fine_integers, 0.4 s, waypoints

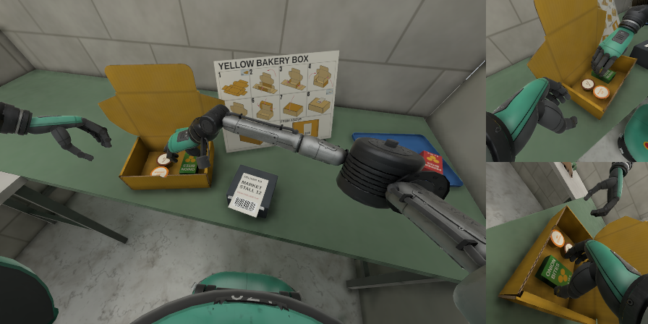R 473 218 56, 21 10 -97, -5 99 9, 65, tips 14 4 124, 21 84 126, 4 84 125, -12 84 122, -27 82 110. L 433 448 130, -17 -37 -91, -91 41 1, 40, tips 15 -19 124, 21 -74 125, 4 -74 125, -13 -75 121, -28 -77 110. Base. Head 4 46. Camera 127 6 504, 61 5 -79, 7 -100 -1
47344,21814,5596,-658,29237,1402,6525,1420,360,12450,2099,8376,12566,354,8393,12516,-1240,8430,12203,-2748,8156,10965,43301,44783,12987,15083,-23154,3162,3968,1543,-1939,12429,2129,-7393,12509,368,-7420,12472,-1287,-7459,12115,-2761,-7664,10951,0,0,0,706,8020

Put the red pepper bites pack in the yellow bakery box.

47168,18762,12485,758,29352,1387,9600,1538,-1265,12255,2101,10581,12377,352,10629,12527,-1242,10641,12114,-2756,10419,10260,43283,44759,13004,15085,-23157,3160,3968,1519,-1874,12434,2126,-7397,12507,371,-7424,12468,-1290,-7517,12147,-2833,-7627,10950,4,-3,-1,688,8019
